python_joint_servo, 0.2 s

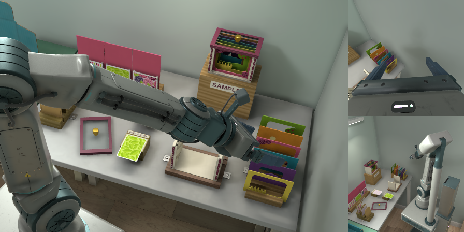R joints 22 -10 -25 133 78 -1 84, 378 -353 387, 59 -59 -55, -60 -78 19, 110. Torso joints 544. Camera -337 -466 1158, 64 30 -71, 48 -87 7
arm.servo_j([0.384, -0.172, -0.437, 2.318, 1.362, -0.016, 1.472])
arm.gripper.move(0.110)
torso.move(0.544)

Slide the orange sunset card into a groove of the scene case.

arm.servo_j([0.356, -0.034, -0.243, 2.260, 1.541, -0.241, 1.642])
